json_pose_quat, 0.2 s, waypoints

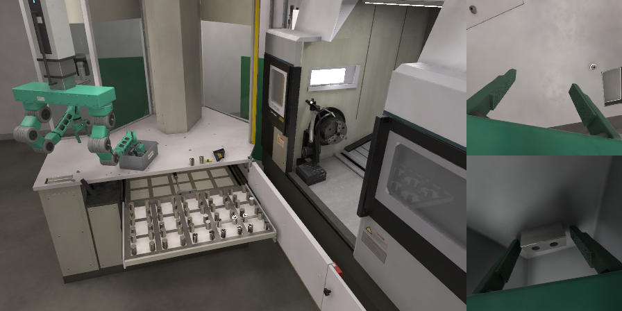R 487 -199 276, 46 -4 -89, 11 99 1, 94. L 344 204 454, 8 -9 -99, -100 4 -9, 104. Base. Camera -1764 -1488 1497, 87 20 -44, 23 -97 0
{"right": {"position": [0.487, -0.199, 0.276], "rotation": [0.239, 0.052, 0.970, -0.010], "gripper": 0.094}, "left": {"position": [0.344, 0.204, 0.454], "rotation": [0.002, 0.689, -0.722, 0.063], "gripper": 0.104}, "base": [0.000, 0.000, 0.000]}

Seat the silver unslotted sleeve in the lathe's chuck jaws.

{"right": {"position": [0.486, -0.199, 0.288], "rotation": [0.238, 0.052, 0.970, -0.010]}, "left": {"position": [0.344, 0.204, 0.453]}}
